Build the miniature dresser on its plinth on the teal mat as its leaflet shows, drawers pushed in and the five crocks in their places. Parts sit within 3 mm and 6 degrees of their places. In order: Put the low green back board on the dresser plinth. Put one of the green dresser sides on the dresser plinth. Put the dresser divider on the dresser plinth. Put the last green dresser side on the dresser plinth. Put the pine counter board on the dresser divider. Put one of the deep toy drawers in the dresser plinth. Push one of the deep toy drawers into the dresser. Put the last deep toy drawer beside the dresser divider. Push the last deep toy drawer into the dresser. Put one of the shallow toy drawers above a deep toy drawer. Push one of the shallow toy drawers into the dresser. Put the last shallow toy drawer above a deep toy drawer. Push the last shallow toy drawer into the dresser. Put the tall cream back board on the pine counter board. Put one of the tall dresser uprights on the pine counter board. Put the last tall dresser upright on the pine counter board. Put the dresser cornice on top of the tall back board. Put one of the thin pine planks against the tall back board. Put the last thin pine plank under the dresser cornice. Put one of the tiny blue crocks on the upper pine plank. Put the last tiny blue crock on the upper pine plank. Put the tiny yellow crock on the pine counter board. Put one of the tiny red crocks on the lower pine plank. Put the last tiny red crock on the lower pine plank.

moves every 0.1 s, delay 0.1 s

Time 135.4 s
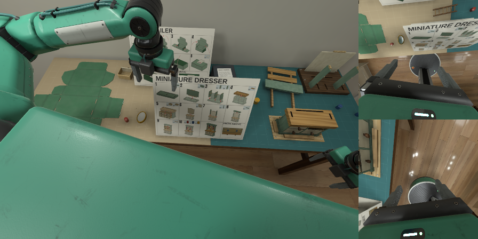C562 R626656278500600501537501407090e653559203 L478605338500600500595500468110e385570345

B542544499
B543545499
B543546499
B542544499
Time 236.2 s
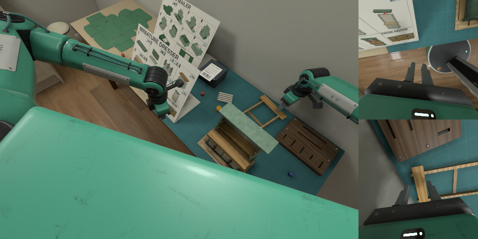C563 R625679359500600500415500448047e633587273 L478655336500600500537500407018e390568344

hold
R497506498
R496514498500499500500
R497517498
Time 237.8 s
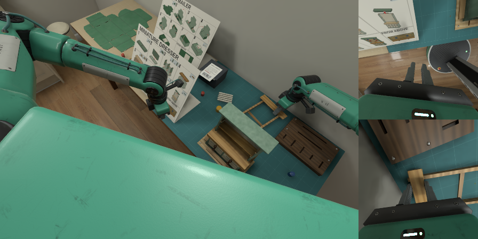C563 R623684359500600500415500447034e631590274 L475655337500600500537500407018e388568342

R498467499 L467499509
R498455499500499500500 L457499512
R497445498 L454499512
R496438498500498500500 L457499512e469488475
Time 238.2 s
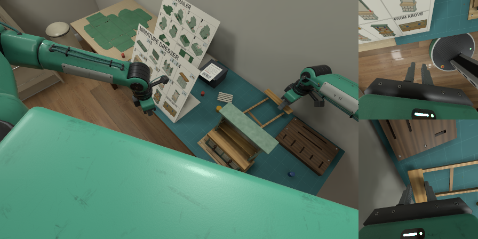C563 R623663359500600500416500446034e637582271 L457655342500600500537500407018e373564332

R496435498500497500500 L467499510
R495436498499497501500 L479500506
R495436499499497501500 L490500502
R495436499499497500500
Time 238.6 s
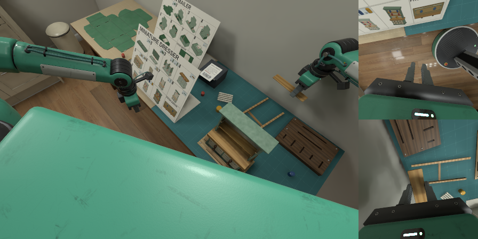C563 R621639359500600500418500442034e642570268 L449655345500600500537500407018e366562325

R491436498500497500500 L500499500
R485438496500496500500e501473505
R472448495499495500500
R459459494499495500500
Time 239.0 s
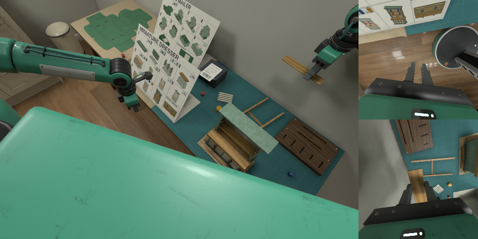C563 R614613358500600500422500438034e643559269 L449655345500600500537500407018e365562326

R447474493500496500500
R440486493500496501500
R437495492500496501500
R436498492500496500500
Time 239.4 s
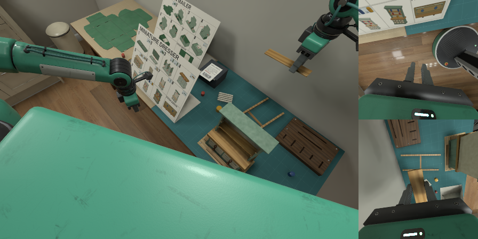C563 R585605354500600500427500432034e639556276 L449655345500600500537500407018e366562325

R436499491500496500500
R437499491500496501500e476498529
R437500492500496501500
R437499492500495500500
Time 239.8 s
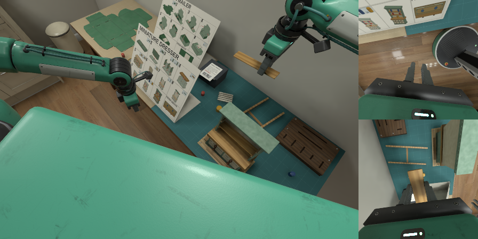C563 R560604352500600500430500428034e629555288 L449654345500600500537500407018e366561325

R436499491500495500500
R437500491500496501500 L500499498
R437500491500496501500
R437500491500496501500
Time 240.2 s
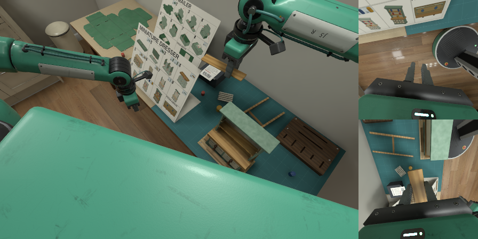C563 R528604348500600500436500423034e612555302 L449654345500600500537500407018e366561325

R438502492500497500500
R440507492500497500500
R448517492501496501500
R458528493501496501500
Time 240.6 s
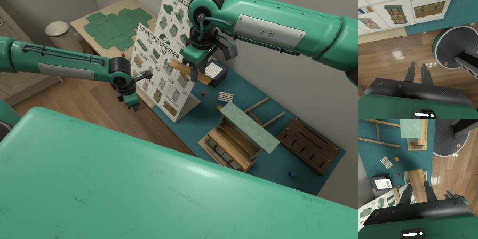C563 R506608345500600500440500420034e593557312 L449654345500600500537500407018e366561325

R470542496501496501500
R477553496500497501500
R485556497500497500500
R492554498
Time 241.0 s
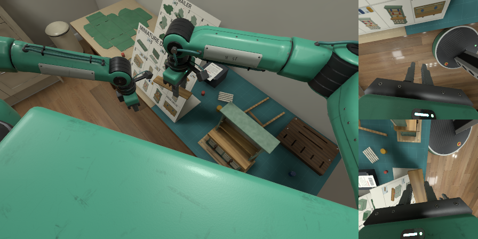C563 R495630343500600499444500417034e582569314 L449654345500600500537500407018e366561325

R496541498501499501500
R498527498501499501500
R499513498
hold
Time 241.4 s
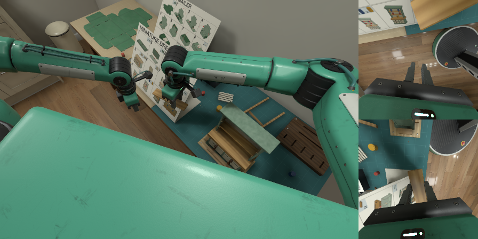C563 R493644343500600500445500416034e580576313 L449654345500600500537500407018e366561325

hold
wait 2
R502499499 L501499499
hold
hold
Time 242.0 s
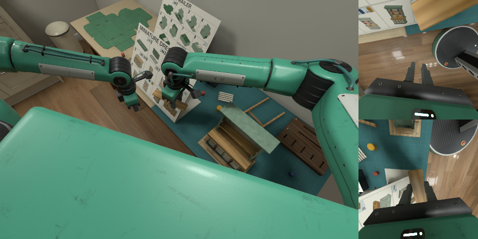C563 R493644343500600500445500416034e581576313 L449654345500600500537500407018e366561325

hold
R501497499 L501497499
R501491499e499493500 L501491499e501493501
R501483499e499485500 L501484499e501484501
R501477498e499479500 L500477498e501479501
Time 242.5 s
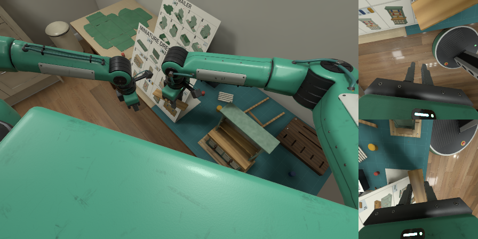C563 R493643343500600500445500416034e581575312 L449654345500600500537500407018e366560325

R501474498e499477501 L500473498e500477500
R501474499e499478501 L501474499e500479500
R500478499e498480500 L501478499e501481501
R500480499e498480500 L500480499e501480501
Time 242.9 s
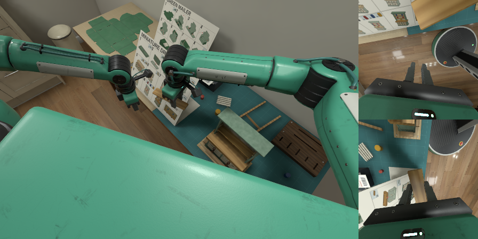C563 R493642343500600500445500416034e581574313 L449652345500600500537500407018e366560325

R501478498e498480500 L501478499e501479501
R501477498e499479500 L501477499e501479501
R501479498e498479500 L501479498e502479502
R501484499e498482500 L501484498e503480503
